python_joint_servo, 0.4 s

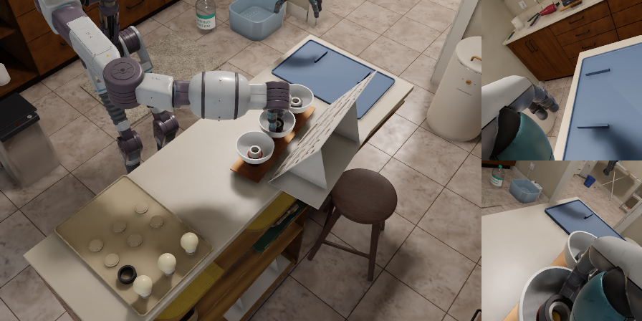R joints 104 3 -89 58 118 -74 -73, 734 222 98, 0 -2 -100, -52 85 -1, 28, tips 21 24 153, 22 90 155, 8 56 79. L joints 119 119 -95 137 55 -77 66, 382 614 194, 0 0 -100, -71 -71 0, 119, tips 22 22 148, 30 -138 149, 6 -138 150. Torso joints 491. Camera 1558 -551 1267, -50 38 -78, 60 80 0
right.servo_j([1.809, 0.055, -1.554, 1.008, 2.055, -1.289, -1.267])
right.gripper.move(0.028)
right.move_thumb(0.021, 0.024, 0.153)
right.move_index(0.022, 0.090, 0.155)
right.move_middle(0.008, 0.056, 0.079)
left.servo_j([2.072, 2.083, -1.657, 2.391, 0.965, -1.343, 1.149])
left.gripper.move(0.119)
left.move_thumb(0.022, 0.022, 0.148)
left.move_index(0.030, -0.138, 0.149)
left.move_middle(0.006, -0.138, 0.150)
torso.move(0.491)

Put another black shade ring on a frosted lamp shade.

right.servo_j([1.918, 0.205, -1.747, 1.338, 1.881, -0.794, -0.479])
right.gripper.move(0.013)
right.move_thumb(0.022, 0.034, 0.152)
right.move_index(0.023, 0.083, 0.154)
right.move_middle(0.009, 0.056, 0.079)
left.servo_j([2.073, 2.082, -1.654, 2.391, 0.966, -1.345, 1.149])
left.move_thumb(0.021, 0.022, 0.147)
